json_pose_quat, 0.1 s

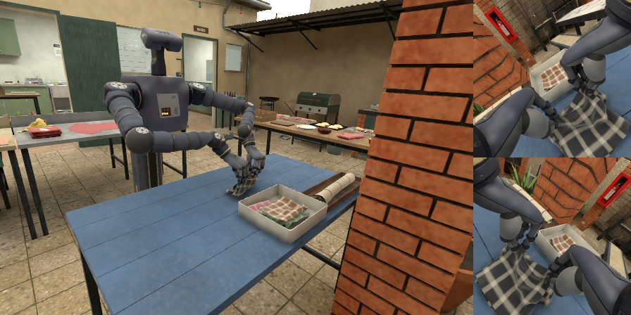R 536 63 89, 6 16 -99, 95 30 11, 0, tips 16 37 124, 20 52 126, 3 50 126, -12 47 122, -28 49 109. L 533 158 88, 7 -16 -98, -97 22 -11, 0, tips 16 -36 125, 21 -50 126, 9 -51 127, -13 -47 121, -27 -49 109. Base. Camera 1106 -750 529, -56 76 -32, 79 61 4
{"right": {"position": [0.536, 0.063, 0.089], "rotation": [0.023, -0.588, -0.804, -0.082], "gripper": 0.000, "thumb": [0.016, 0.037, 0.124], "index": [0.020, 0.052, 0.126], "middle": [0.003, 0.050, 0.126], "ring": [-0.012, 0.047, 0.122], "little": [-0.028, 0.049, 0.109]}, "left": {"position": [0.533, 0.158, 0.088], "rotation": [0.020, 0.617, -0.782, 0.086], "gripper": 0.000, "thumb": [0.016, -0.036, 0.125], "index": [0.021, -0.050, 0.126], "middle": [0.009, -0.051, 0.127], "ring": [-0.013, -0.047, 0.121], "little": [-0.027, -0.049, 0.109]}, "base": [0.000, 0.000, 0.000]}

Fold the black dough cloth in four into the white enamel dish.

{"right": {"position": [0.529, 0.062, 0.115], "rotation": [0.025, -0.602, -0.794, -0.078], "thumb": [0.021, 0.078, 0.102], "index": [0.019, 0.028, 0.114], "middle": [0.005, 0.036, 0.118], "ring": [-0.012, 0.048, 0.122], "little": [-0.028, 0.050, 0.109]}, "left": {"position": [0.531, 0.157, 0.114], "rotation": [0.027, 0.604, -0.793, 0.083], "thumb": [0.021, -0.078, 0.101], "index": [0.018, -0.027, 0.114], "middle": [0.005, -0.037, 0.119], "ring": [-0.013, -0.047, 0.122]}}
